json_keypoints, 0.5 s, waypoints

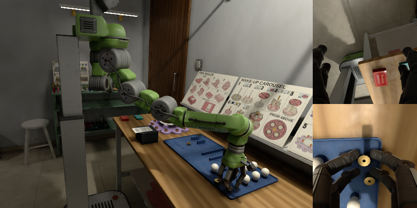R 444 -632 39, 0 0 -100, -100 -2 0, 18, tips 19 -17 147, 18 17 146, -18 17 146, -18 -17 146. L 269 563 151, 0 0 -100, 95 -31 0, 126, tips 18 74 147, 18 -74 147, -18 -74 147, -18 74 147. Base. Camera -130 -1120 539, 41 88 -25, 91 -42 4
{"right": {"points": [444.7, -631.6, 158.6, 463.2, -631.1, 38.6, 425.5, -632.1, 38.7], "thumb": [18.7, -16.9, 146.8], "index": [18.4, 16.8, 146.3], "middle": [-18.4, 17.0, 146.3], "ring": [-18.4, -16.5, 146.2]}, "left": {"points": [269.7, 562.1, 271.4, 338.9, 539.8, 151.2, 200.1, 585.2, 151.6], "thumb": [18.4, 74.0, 146.6], "index": [18.4, -74.1, 146.5], "middle": [-18.4, -74.1, 146.5], "ring": [-18.4, 74.1, 146.5]}, "base": [0.0, 0.0, 0.000]}

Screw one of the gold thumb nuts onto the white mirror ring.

{"right": {"points": [446.2, -628.7, 138.9, 464.9, -628.2, 18.8, 426.8, -629.2, 18.9], "thumb": [18.6, -17.1, 147.1], "index": [18.4, 17.1, 146.4], "middle": [-18.4, 17.3, 146.4], "ring": [-18.4, -16.8, 146.3]}, "left": {"points": [269.7, 562.0, 271.5, 338.9, 539.8, 151.3, 200.0, 585.2, 151.7]}}
